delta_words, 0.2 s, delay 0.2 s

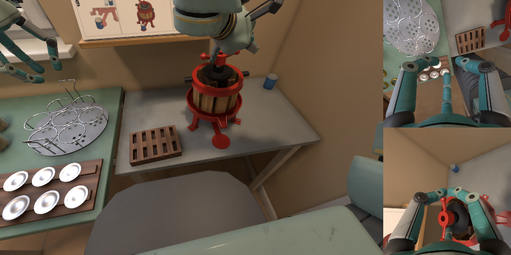R 158 184 448, 63 48 61, -20 86 -47, 70, tips 0 -8 147, 8 4 147, -94 60 128. L -341 194 325, 14 99 9, 86 -16 49, 37, tips 0 27 146, 22 -13 146, -23 -13 146. Base. Head -11 51. Camera 523, 0 78 63, 100 0 0

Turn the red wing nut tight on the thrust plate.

R right 15 down 1 away 57 tipaway 0 close 1t500500500i500500500m493489500 Lt500500501i500500500m500500500 B500500500
